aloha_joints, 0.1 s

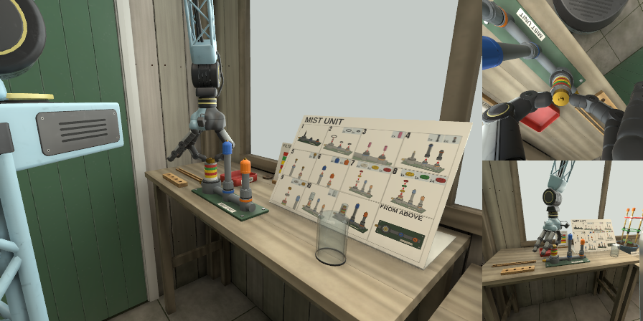R joints 32 36 22 125 -31 24 -82, 565 -116 118, 0 0 -100, -13 99 0, 28, tips 0 -30 158, 30 125 157, 0 21 160, -30 124 157. Torso joints 544. Camera -216 -461 312, 93 28 -23, 28 -96 -1
[0.551, 0.625, 0.380, 2.185, -0.546, 0.427, -1.436, 0.18, 0.000, -0.030, 0.158, 0.030, 0.125, 0.157, 0.000, 0.021, 0.160, -0.030, 0.124, 0.157, 0.544]

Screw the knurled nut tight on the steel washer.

[0.545, 0.624, 0.373, 2.184, -0.538, 0.425, -1.417, 0.12, 0.000, -0.024, 0.156, 0.030, 0.124, 0.158, 0.000, 0.014, 0.157, -0.030, 0.122, 0.159, 0.544]
